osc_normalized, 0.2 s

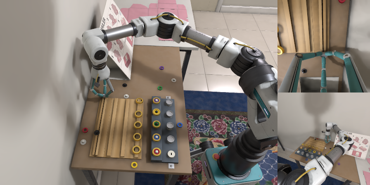R 715 -295 31, 0 0 -100, 75 -66 0, 11, tips 0 -12 199, 10 6 199, -10 6 199. Camera 651 394 907, -10 -61 -79, -99 14 2

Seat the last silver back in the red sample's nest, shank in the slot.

[-0.007, -0.030, -0.010, 0.000, 0.000, 0.000, 0.86, 0.000, 0.000, 0.000, 0.000, 0.000, 0.000, 0.000, 0.000, 0.000]
